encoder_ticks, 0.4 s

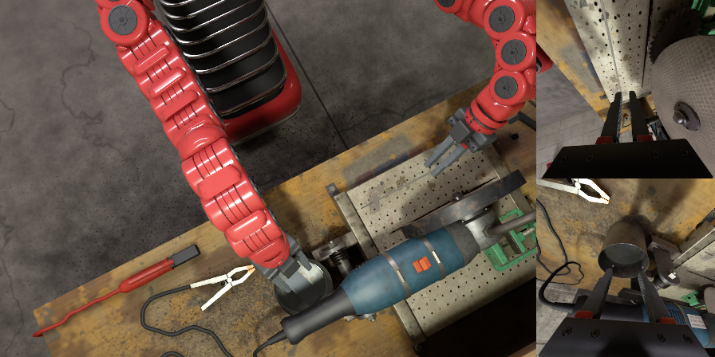R joints 35 24 -21 11 -4 -32 -17, 798 -189 166, 45 15 -88, -32 95 0, 47. L joints 47 25 -21 8 24 -33 -94, 733 169 152, 23 -52 -82, 96 0 27, 12. Torso joints 716. Camera 750 -229 1111, -16 8 -98, 46 89 0
2444,2323,1811,2179,2002,1689,1853,47,2581,2338,1806,2138,2318,1673,977,12,716

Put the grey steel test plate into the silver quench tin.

2444,2324,1807,2189,2000,1671,1854,47,2581,2338,1806,2139,2317,1673,977,12,716
